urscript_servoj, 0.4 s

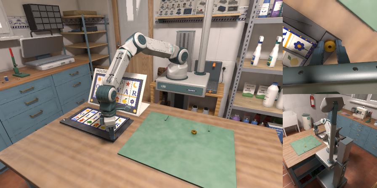R joints 29 67 31 65 -35 56 -123, 698 -148 30, 0 0 -100, 78 62 0, 24. Torso joints 603. Base. Camera 1161 257 531, -80 -41 -43, -44 90 -3
servoj([0.5017, 1.1718, 0.5439, 1.1369, -0.6034, 0.9832, -2.1485])
rq_move(200)
set_torso([0.603])
set_base([0.000, 0.000, 0.0000])

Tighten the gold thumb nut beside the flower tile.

servoj([0.4050, 1.1311, 0.3469, 1.1370, -0.3894, 0.9309, -1.3004])
rq_move(254)
set_base([0.000, 0.000, -0.0003])
